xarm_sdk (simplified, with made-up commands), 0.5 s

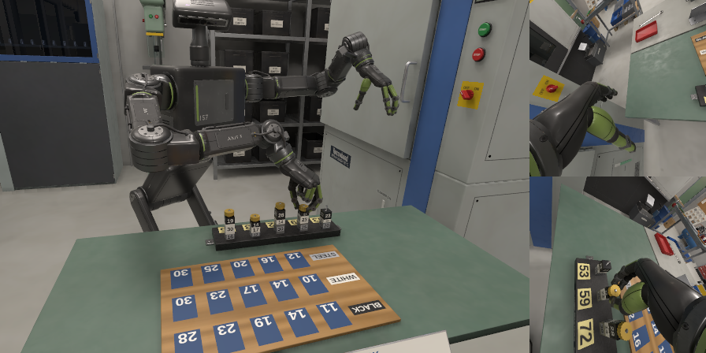R 501 -3 97, 0 0 -100, 89 45 0, 19, tips 14 30 124, 24 64 125, 6 63 125, -10 43 56, -22 42 51. L 501 330 336, 0 0 -100, -100 0 0, 96, tips 15 12 123, 21 -106 124, 4 -106 125, -13 -107 122, -28 -104 102. Base. Camera 994 -674 480, -65 68 -34, 71 70 3
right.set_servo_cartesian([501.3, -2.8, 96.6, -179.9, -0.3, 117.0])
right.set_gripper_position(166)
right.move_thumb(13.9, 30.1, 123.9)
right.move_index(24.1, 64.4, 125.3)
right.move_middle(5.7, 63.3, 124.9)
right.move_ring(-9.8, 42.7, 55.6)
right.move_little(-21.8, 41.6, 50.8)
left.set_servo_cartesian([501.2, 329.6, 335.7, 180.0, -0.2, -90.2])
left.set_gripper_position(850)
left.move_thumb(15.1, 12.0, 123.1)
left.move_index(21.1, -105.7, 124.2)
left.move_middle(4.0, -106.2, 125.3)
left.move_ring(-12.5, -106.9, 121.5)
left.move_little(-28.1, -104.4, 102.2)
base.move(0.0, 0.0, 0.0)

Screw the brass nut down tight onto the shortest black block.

right.set_servo_cartesian([502.2, -1.7, 97.8, -180.3, -0.2, 87.6])
right.set_gripper_position(251)
right.move_thumb(14.2, 23.8, 124.2)
right.move_index(23.9, 70.0, 125.2)
right.move_middle(5.8, 70.3, 125.4)
right.move_ring(-10.2, 42.5, 55.8)
right.move_little(-21.4, 41.5, 51.1)
left.set_servo_cartesian([501.2, 329.8, 335.8, 180.0, -0.2, -90.2])
base.move(0.0, -0.1, 0.0)
